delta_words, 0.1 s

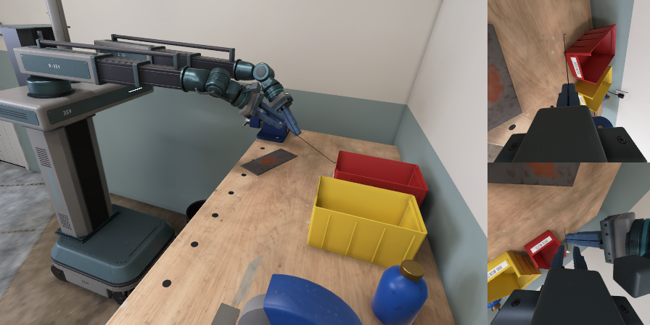R 135 313 858, 85 52 13, 31 -68 67, 18. L 199 351 874, 49 68 -55, 52 -73 -44, 1. Camera 509, 2 48 88, 100 -5 0

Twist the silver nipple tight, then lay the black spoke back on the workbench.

R left 2 near 2 tipaway 0 close 4 L right 0 tipaway 0 close 1
